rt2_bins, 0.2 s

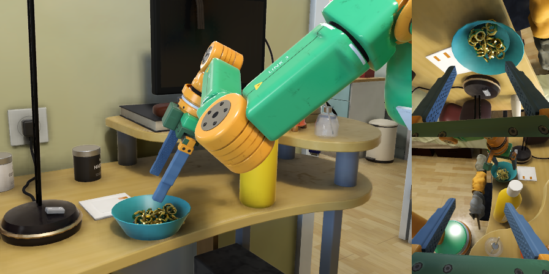R 339 -45 299, -9 77 -63, 99 4 -10, 80. L 421 280 86, 33 33 -88, -90 40 -18, 80. Camera -186 588 313, 81 -54 -22, -55 -83 1

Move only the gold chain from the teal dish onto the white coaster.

0 128 128 128 128 128 128 0 128 130 123 145 151 129 0
